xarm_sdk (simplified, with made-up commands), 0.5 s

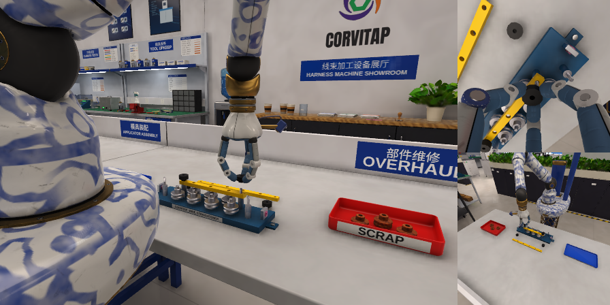R 444 -74 917, 0 0 -100, -99 -10 0, 19, tips 0 -18 146, 14 8 146, -15 9 146. Base. Camera -94 -361 1111, 84 50 -22, 52 -86 0
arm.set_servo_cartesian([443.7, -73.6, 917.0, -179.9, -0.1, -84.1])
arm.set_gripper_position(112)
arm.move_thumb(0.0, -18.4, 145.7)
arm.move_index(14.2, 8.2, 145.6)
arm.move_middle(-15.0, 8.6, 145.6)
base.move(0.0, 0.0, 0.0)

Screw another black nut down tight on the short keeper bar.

arm.set_servo_cartesian([438.7, -75.4, 912.3, -179.8, 0.1, -62.3])
arm.set_gripper_position(22)
arm.move_thumb(0.0, -3.3, 138.3)
arm.move_index(-4.4, -2.8, 134.7)
arm.move_middle(2.6, -2.7, 135.1)
